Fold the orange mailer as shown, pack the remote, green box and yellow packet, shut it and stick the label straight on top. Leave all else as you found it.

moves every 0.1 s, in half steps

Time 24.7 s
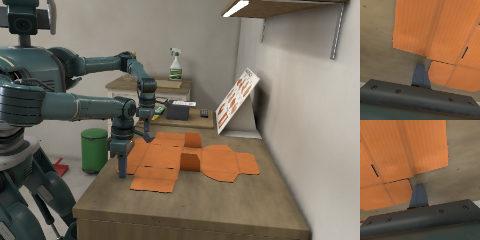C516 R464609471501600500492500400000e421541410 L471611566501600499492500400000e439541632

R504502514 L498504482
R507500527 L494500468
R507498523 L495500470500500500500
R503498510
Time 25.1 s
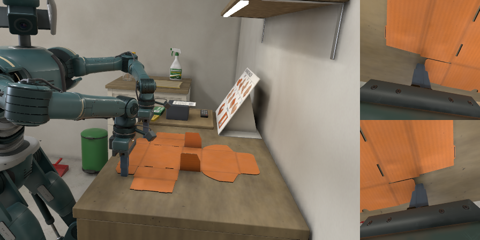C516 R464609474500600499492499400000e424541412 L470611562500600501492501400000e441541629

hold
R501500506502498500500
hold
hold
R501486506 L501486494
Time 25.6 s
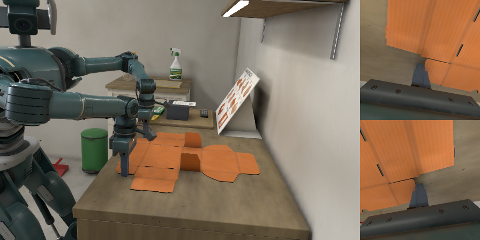C516 R465609474500600499492499400000e424541413 L470611562501600501492501400000e441541629

R501474506 L501474492
R501466510 L501466488
R501468510 L499468488
R500480500 L500480500
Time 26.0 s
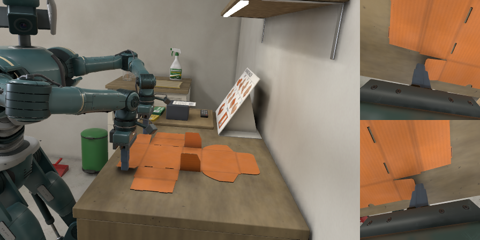C516 R465603475500600499492499400000e424538413 L470605561501600501492501400000e441538628

R498498486 L502496514
R498524484 L504522518
R499544488 L501542512
R499536494 L501536506
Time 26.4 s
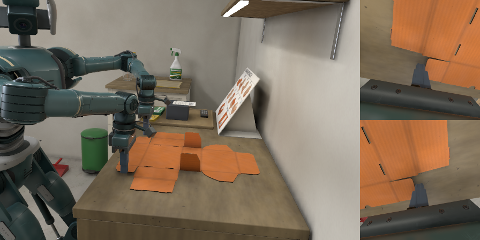C516 R464607473500600500492500400000e422540411 L470609563500600500492500400000e440540630

hold
hold
L500500500
R500500502
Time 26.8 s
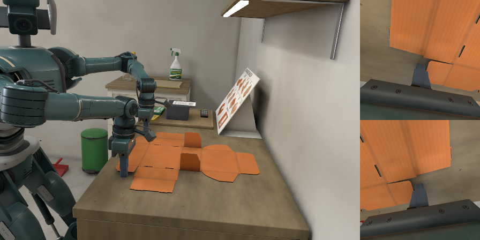C516 R464609472501600500492500400000e422541411 L470611564500600500492500400000e440541630

R501500508 L499500492
R502496514502500500500 L496496486498500500500
R502488516516500500500e491496491 L496488484484500502500e491496509
R502478516530500499500 L498478486470500503500
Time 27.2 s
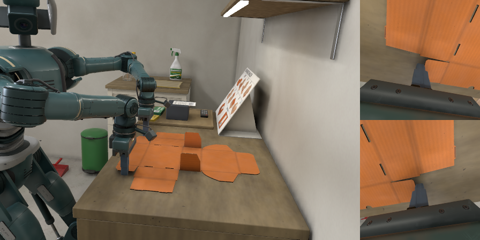C516 R465607474500600507492507401000e422541411 L470609562500600493492493401000e440541631

R503470522538500496500 L498470480462500502500
R501468528540500495500 L497470470460500503500
R502472536542500497500 L496472462458500503500
R503478542538500498500 L497476456460500503500
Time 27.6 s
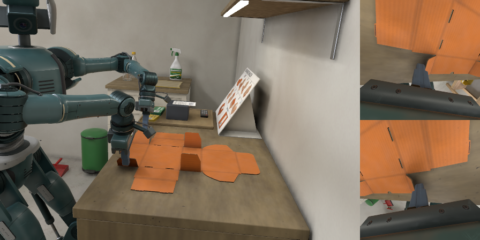C516 R465601480502594534493534406000e415543405 L469603556498594466493466406000e433543638

R505488546524500497500 L497486454476500503500
R506490548 L496492452490500501500
R504500554 L496502446
R504510556 L496510444500500500500
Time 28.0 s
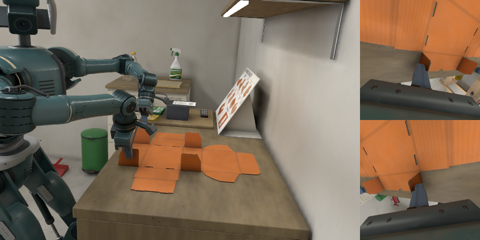C516 R466600490503592540494540409000e418544407 L469602546497591459493459409000e436545636

R504518552494500501500e545494537 L496516446508500499500e539494451
R503524546484500502500 L496522452516500498500e544488443
R502524538480500502500 L498524462520500498500e541486439
R503522528480500500500 L499522472520500498500
